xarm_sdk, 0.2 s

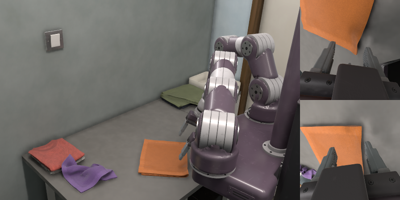R 419 -268 853, 32 25 -91, -74 -53 -41, 61. L 308 -106 852, 35 25 -90, -73 -53 -43, 61. Base. Camera -254 881 1667, 56 -71 -43, -78 -63 2
right.set_servo_cartesian([419.0, -267.6, 852.7, -155.9, 0.9, -54.2])
right.set_gripper_position(552)
left.set_servo_cartesian([308.1, -106.5, 852.1, -154.6, -0.1, -54.1])
left.set_gripper_position(552)
base.move(0.0, 0.0, 0.0)

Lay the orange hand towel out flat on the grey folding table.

right.set_servo_cartesian([419.9, -266.7, 865.5, -158.3, 0.1, -53.7])
left.set_servo_cartesian([309.0, -106.1, 865.4, -157.0, -0.8, -53.8])
base.move(0.0, 0.1, 0.0)
